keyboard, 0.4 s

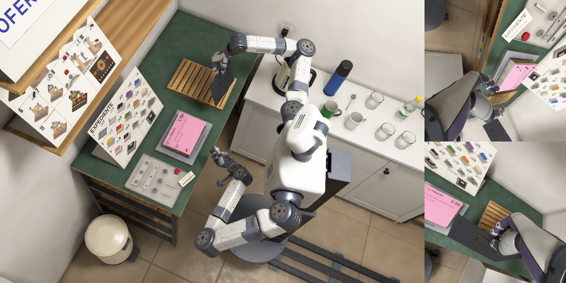R 178 1407 1103, 21 96 -18, -85 28 46, 0, tips 15 41 123, 24 52 125, 6 53 124, -10 43 56, -22 42 51. L 159 1544 747, -52 -11 85, 4 -99 -10, 38, tips 15 -20 124, 24 -73 126, 6 -74 126, -10 -40 66, -21 -39 60. Camera 1703, 9 89 45, 100 -10 0

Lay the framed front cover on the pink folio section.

R> a31 f21 s106 k12 e8 l16 L> d24 r2 s41 i8 e10 j12
